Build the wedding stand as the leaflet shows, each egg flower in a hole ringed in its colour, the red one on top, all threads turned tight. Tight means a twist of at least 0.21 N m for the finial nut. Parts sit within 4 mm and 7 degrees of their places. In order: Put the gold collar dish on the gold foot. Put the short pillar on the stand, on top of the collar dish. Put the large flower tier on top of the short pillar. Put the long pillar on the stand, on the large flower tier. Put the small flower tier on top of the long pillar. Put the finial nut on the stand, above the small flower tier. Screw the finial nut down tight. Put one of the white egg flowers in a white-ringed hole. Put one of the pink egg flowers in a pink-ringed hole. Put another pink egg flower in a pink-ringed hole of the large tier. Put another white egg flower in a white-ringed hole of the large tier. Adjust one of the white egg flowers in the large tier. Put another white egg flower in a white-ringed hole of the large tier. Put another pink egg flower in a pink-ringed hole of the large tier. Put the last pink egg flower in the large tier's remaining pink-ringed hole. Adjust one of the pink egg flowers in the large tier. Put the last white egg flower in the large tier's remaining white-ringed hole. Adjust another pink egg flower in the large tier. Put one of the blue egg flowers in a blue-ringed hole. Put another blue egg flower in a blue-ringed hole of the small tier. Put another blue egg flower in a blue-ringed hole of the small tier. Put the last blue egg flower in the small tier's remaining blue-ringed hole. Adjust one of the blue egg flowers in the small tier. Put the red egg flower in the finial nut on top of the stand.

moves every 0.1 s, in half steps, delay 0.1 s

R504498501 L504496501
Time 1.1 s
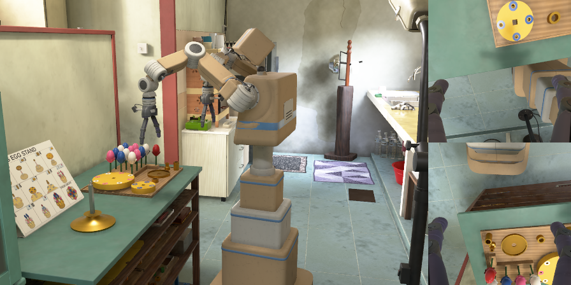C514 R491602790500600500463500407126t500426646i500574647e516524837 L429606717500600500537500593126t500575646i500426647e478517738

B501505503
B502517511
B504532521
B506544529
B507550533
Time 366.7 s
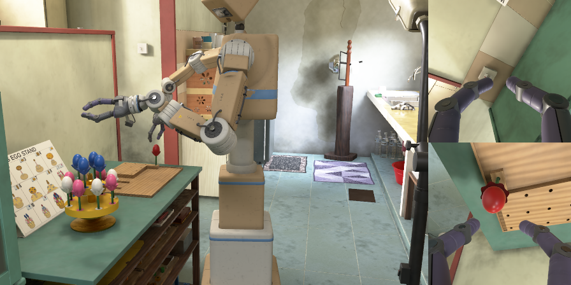C514 R418630823472594517450500413049t500467646i500533647e481528808 L394559605401514501506552415016t500516646i500484647e503572567

hold
R508516507 L504496501
R513534513499502502500
R511544510
R507546504
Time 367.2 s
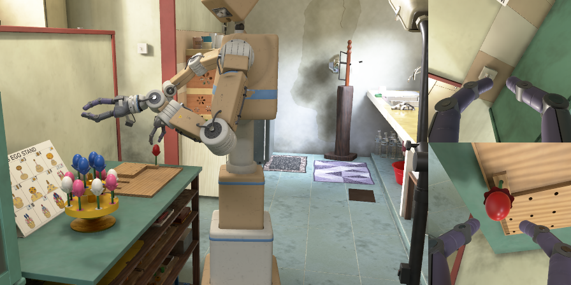C514 R420637825471594516449499414049t500467646i500533647e481533806 L394558606401514501506552415016t500516646i500484647e503572567

R504542499
R503532497
R503516499
hold
hold
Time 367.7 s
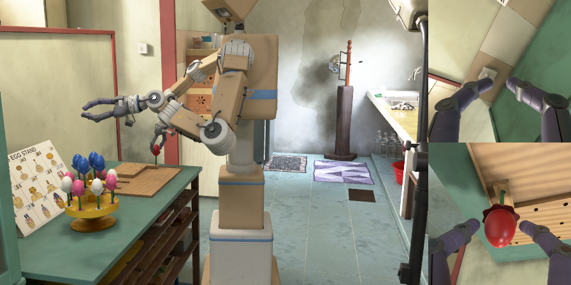C514 R420645825471594517449500414049t500467646i500533647e480539802 L394558606401514501506552415016t500516646i500484647e503572567

R503496499
Rt500507500i500493500
Rt500513500i500487500
Rt500513500i500487500
Rt500502499i500496499
Rt500503498i500491497
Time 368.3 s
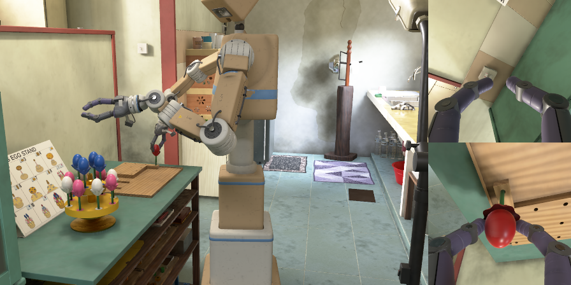C514 R420645825471594517449500414035t500475647i500527648e480539803 L394558606401514501506552415016t500516646i500484647e503572567

Rt500504497i500490496 L503498499
R503492499t500508498i500490497
R503468499
R499440496500498500500
R488412479501490498500
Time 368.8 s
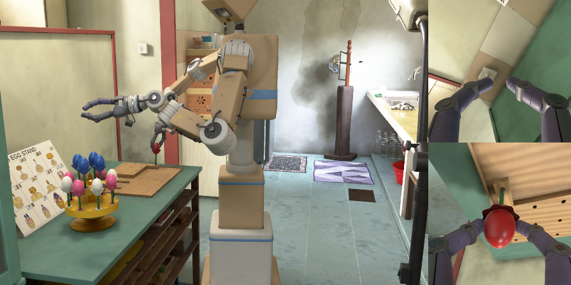C514 R420639825471594517450499414034t500475646i500526647e481534806 L394558606401514501506552415016t500516646i500484647e503572567

R474396459501482498500
R461394442501478498500e484432499
R450398430503476497500
R445398424503476497500
R444398422501476498500
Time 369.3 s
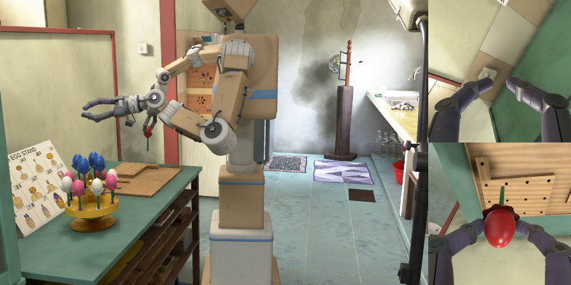C514 R408612810469594512468502405034t500475646i500526647e478517806 L394559606401514501506552415016t500516646i500484647e503572568

R445398424501474498500
R446398422501474496500
R446398422501476496500
R446398422503476499500
R449402428503476499500
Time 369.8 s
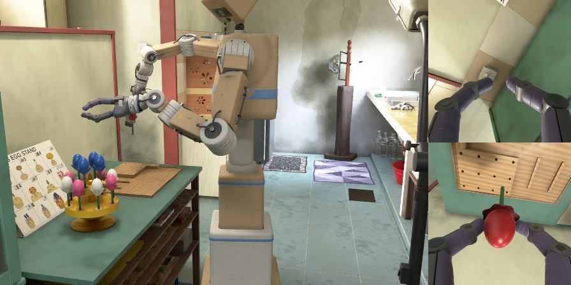C514 R393585789468595506491503400034t500475646i500526647e467504793 L394559606401514501506552415016t500516646i500484647e503572568

R455412434501478498500
R466434450501484498500
R476452464502490501500
R491474484502496501500
R501490496500498500500
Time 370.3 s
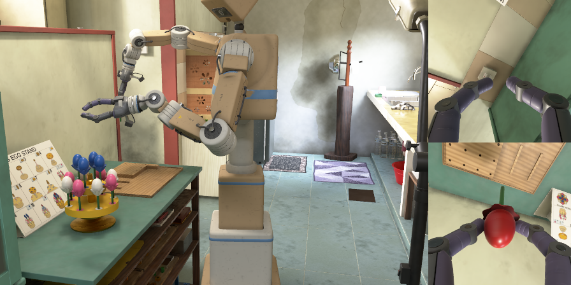C514 R384569777469595503504504400034t500475646i500526647e460497778 L394559605401514501506552415016t500516646i500484647e503572567

hold
hold
hold
R504498499
B499502503
B497509513
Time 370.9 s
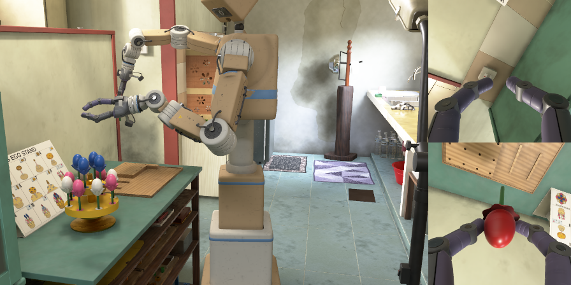C514 R384569777469595503504504400034t500475646i500526647e460497777 L394559605401514501506552415016t500516646i500484647e504572567

B494520527
B491530539
B487539551
B484546561
B483551568
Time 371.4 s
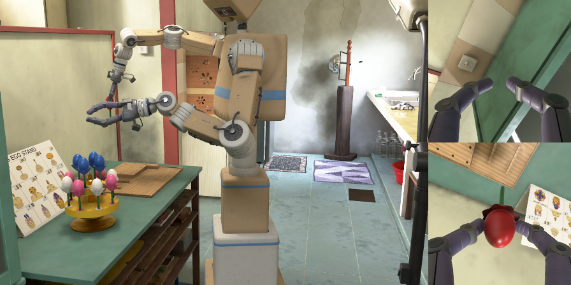C514 R376569741469595498518504402034t500475646i500526647e451497748 L410559573402514488518552417016t500516646i500484647e528572547

B482553572
B481552571
B482550567
B484546562
B487540553
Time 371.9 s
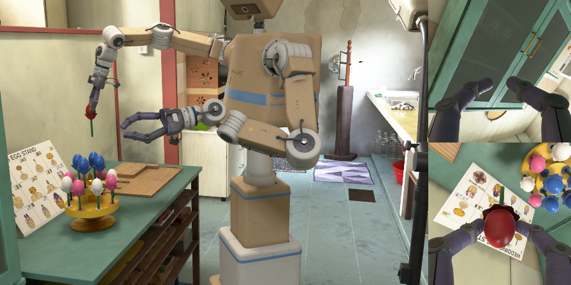C514 R376569673470595491543504410034t500475646i500526647e446497699 L452559519408514463538552424016t500516646i500484647e572572525

B490531541
B493521528
B497509512
hold
hold
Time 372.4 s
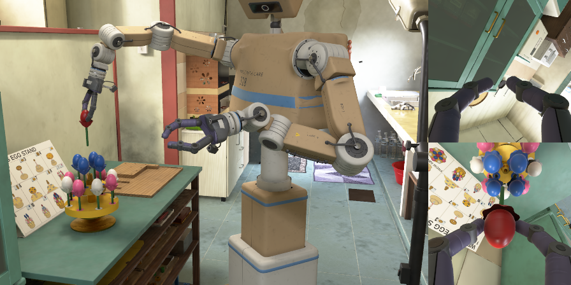C514 R381569645471595487552504415034t500475646i500526647e448498682 L474559499413514453546552429016t500516646i500484647e587573520

hold
hold
hold
hold
hold
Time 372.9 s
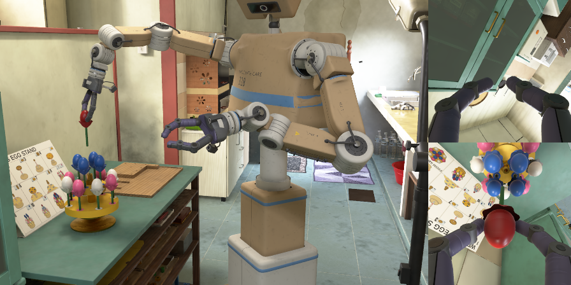C514 R381569645471595487552504415034t500475646i500526647e448497683 L473559499413514453547552429016t500516646i500484647e588572520

hold
hold
R506520502
R508544503
R508568503
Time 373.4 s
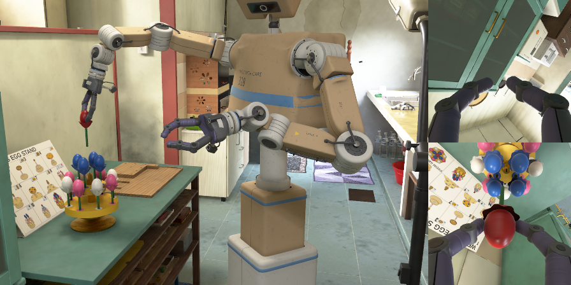C514 R381573645471595487552504415034t500475646i500526647e447500684 L473559500413514453547552428016t500516646i500484647e587572520

R508578503
R508566503
R508546503
R506520502
hold
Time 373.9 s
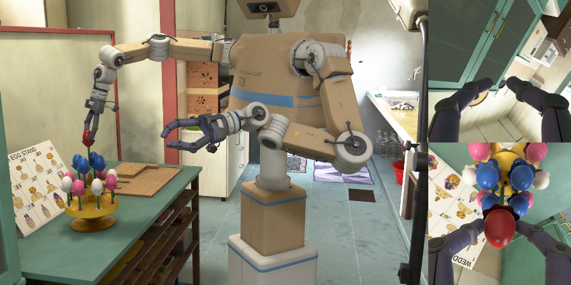C514 R382590645472595487552504415034t500475646i500526647e446508685 L473559500413514453547552428016t500516646i500484647e587572520

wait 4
R503498503
hold
hold
R505496504
hold
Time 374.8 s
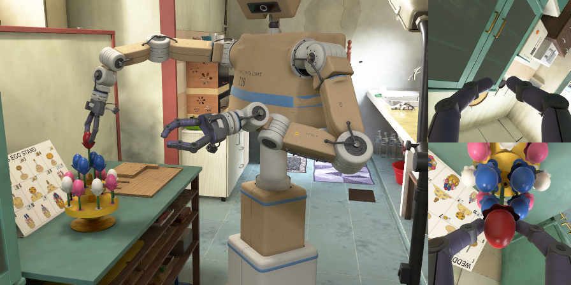C514 R382590645471595487552504415034t500475646i500526647e446508685 L473559500413514453547552428016t500516646i500484647e587572520

R504498501
R502508494
R501518490
R500522494
R503520499
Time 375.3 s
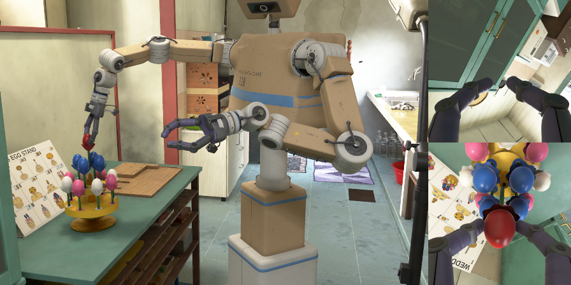C514 R382593644472595487552504415034t500475646i500526647e446511682 L473559500413514453547552428016t500516646i500484647e587572520

R504520501
R505524504
R505524504
R504520501
R504512501
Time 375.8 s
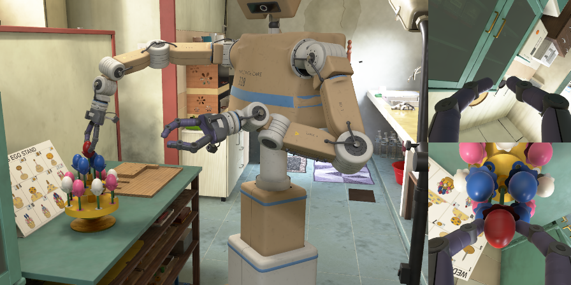C514 R382600644472595487552504415034t500475646i500526647e446515682 L473559500413514453547552428016t500516646i500484647e587572520

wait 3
Rt500503499i500495499
Rt500501500i500499500
Rt500498500i500502500
Rt500496500i500504500
Rt500492500i500507500
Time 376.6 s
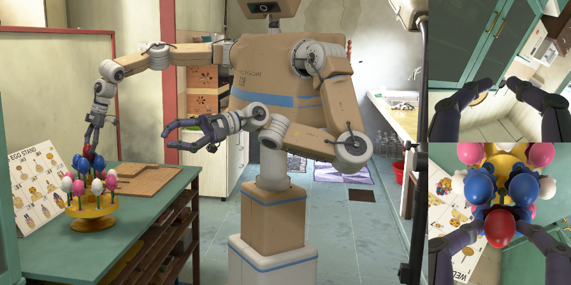C514 R382601644471595487552504415037t500473646i500527647e446516682 L473559500413514453547552428016t500516646i500484647e587572520

hold
Ri500504500
hold
R504496501
R504494501
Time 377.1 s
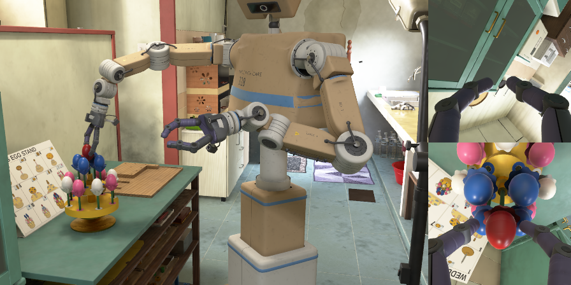C514 R382601644471595487552504415050t500466646i500533647e446516681 L473559500413514453547552428016t500516646i500484647e587572520

R503480503
R505456504
R524444510501500498500
R557444526
R584456539e505458597
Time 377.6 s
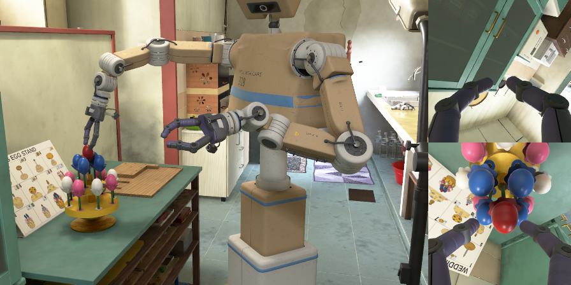C514 R385592645472595488552504415050t500466646i500533647e445508690 L473559500413514453546552428016t500516646i500484647e587572520

R600472547e511470597
R593486542e515486581
R570494530e512496553
R541496516
R518498508
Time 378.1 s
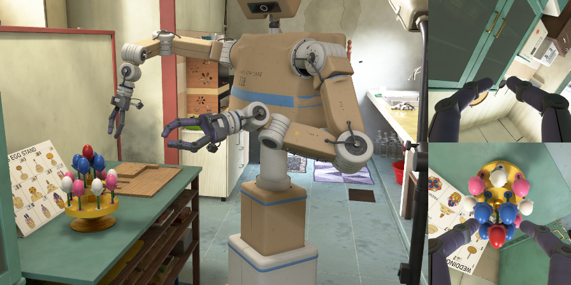C514 R406586654471595487552504415050t500466646i500533647e448504710 L473558500413513453546552428016t500516646i500484647e587572520

hold
hold
hold
R485498493498500499500
R464498481
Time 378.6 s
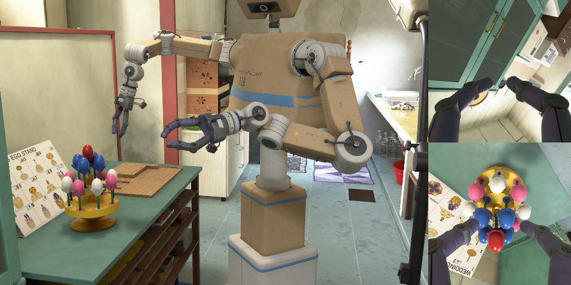C514 R407587655472595487552504415050t500466646i500533647e448504709 L473558500413514453547552428016t500516646i500484647e587572520

R445498471498500499500
R428496463496500499500
R424496462
R431496466497500501500
R446494471497500501500
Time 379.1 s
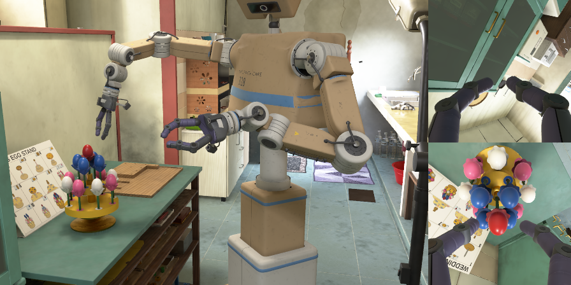C514 R389587646474595485552501415050t500466646i500533647e446506690 L473559500413514453547552429016t500516646i500484647e587572520

R466496482
R484496492
hold
hold
hold
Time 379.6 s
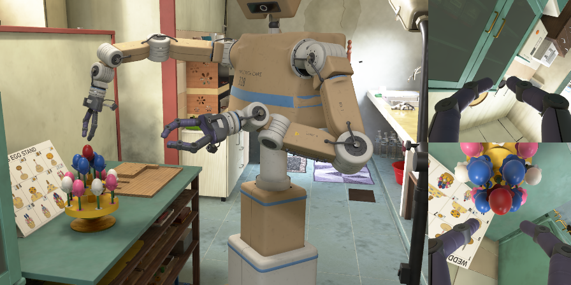C514 R382586642474595484552500415050t500466646i500533647e446508682 L473559500413514453547552429016t500516646i500484647e587572520

R503518503
R504538501
R504546501
R504544501
R506542502
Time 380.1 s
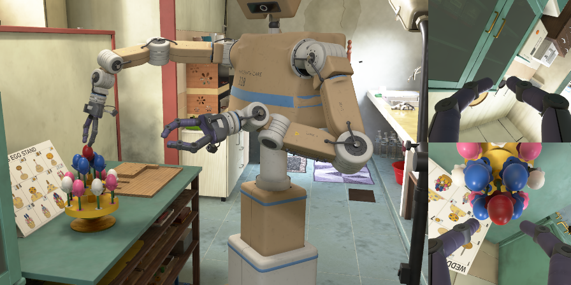C514 R382595642474595484552500415050t500466646i500533647e446514681 L473559500413514453547552429016t500516646i500484647e587572520

R506532502
R505518504
hold
hold
hold
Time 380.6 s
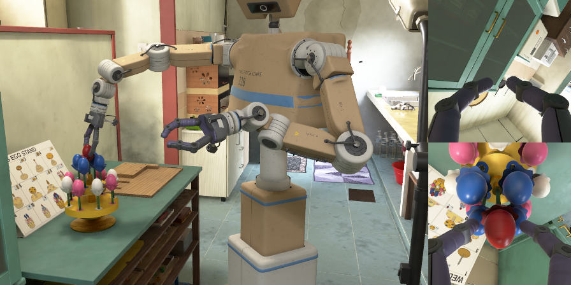C514 R382601642474595484552500415050t500466646i500533647e446517680 L473559500413514453547552428016t500516646i500484647e587572520

Rt500512500i500487500
hold
Rt500513500i500487500
Rt500502499i500496498
Rt500505497i500490496
hold
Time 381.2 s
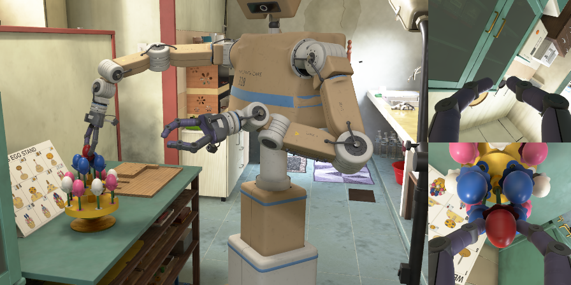C514 R382601642474595484552500415035t500475647i500526648e446517680 L473559500413514453547552428016t500516646i500484647e587572520

R503498503496500499500t500508498i500489497
R504496508492500499500i500490498
R504494512490500499500
R502494511490500499500
R504496508494500500500
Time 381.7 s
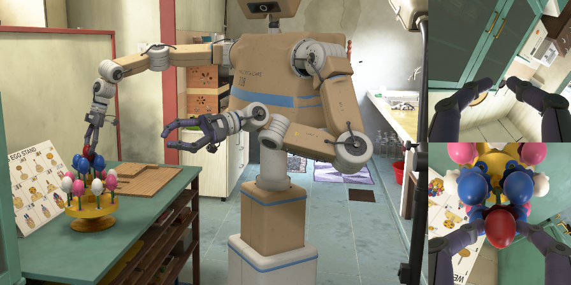C514 R382601643475594479552495415033t500475646i500525647e445517686 L473558500413514453546552428016t500516646i500484647e587572520

R504496506
hold
R504496501
hold
Rt500504499i500494499
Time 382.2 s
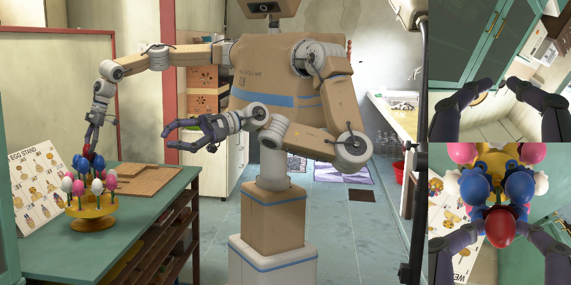C514 R382600644475594477552494415033t500475646i500525647e445517687 L473559500413514453547552428016t500516646i500484647e587572520

Rt500500499i500499500
Rt500498500i500502500
Rt500496500i500504500
hold
hold
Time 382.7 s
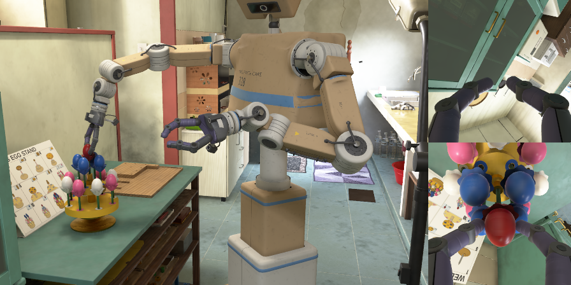C514 R382600644475594477552494415040t500472646i500529647e445517687 L473559500413514453547552428016t500516646i500484647e587572520

Ri500500499
hold
hold
hold
hold
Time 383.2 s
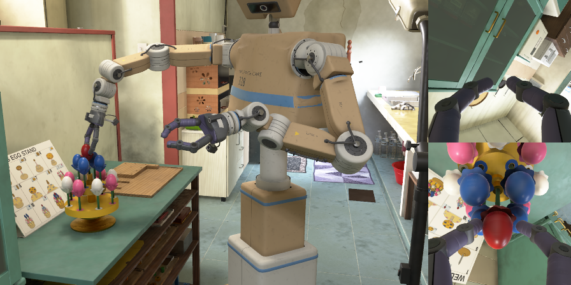C514 R382600644475594477552494415042t500470646i500529646e445517687 L473559500413514453547552428016t500516646i500484647e587572520

Rt500496500i500504500
hold
Rt500496500
Ri500502500
R504496501
R504494501
R506482502
R505458504
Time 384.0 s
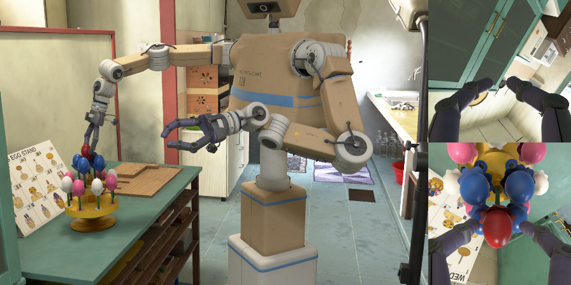C514 R382599644475594478552494415050t500466646i500533646e445516687 L473559500413514453547552428016t500516646i500484647e587572520

R516444514e499462527
R545444534498500499500e504456575
R570456555e513464606
R586470571
R581486568
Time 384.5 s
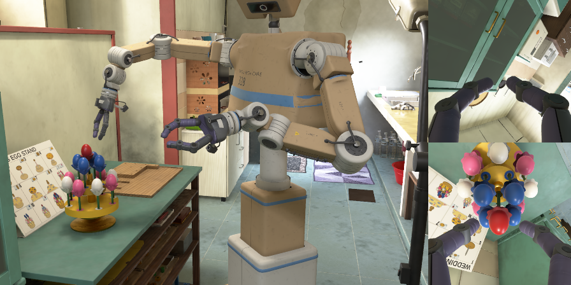C514 R394587654474594477552494415050t500466646i500533646e448507710 L473559500413513453546552428016t500516646i500484647e588572520

R561492550
R538496530
R520496511
hold
hold
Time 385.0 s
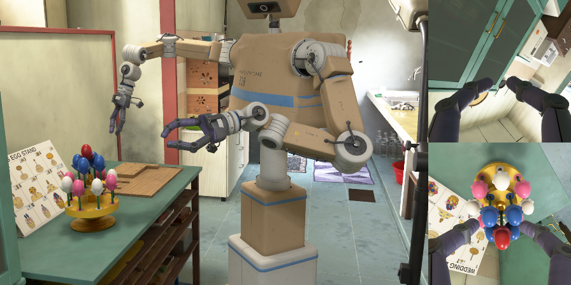C514 R403586661474594477552493415050t500466646i500533646e452507720 L473559500413514453547552428016t500516646i500484647e587572520

hold
hold
hold
R502498501
hold
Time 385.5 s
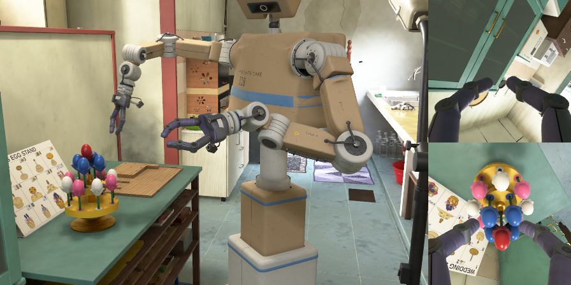C514 R403586661475594477552493415050t500466646i500533646e452507720 L473558500413514453547552428016t500516646i500484647e587572520

hold
hold
hold
hold
hold
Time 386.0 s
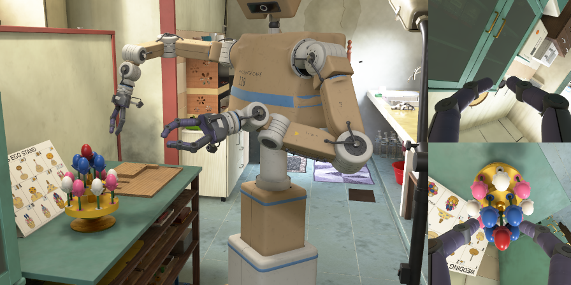C514 R403586661475594477552493415050t500466646i500533646e452507720 L473558500413514453547552428016t500516646i500484647e587572520

done
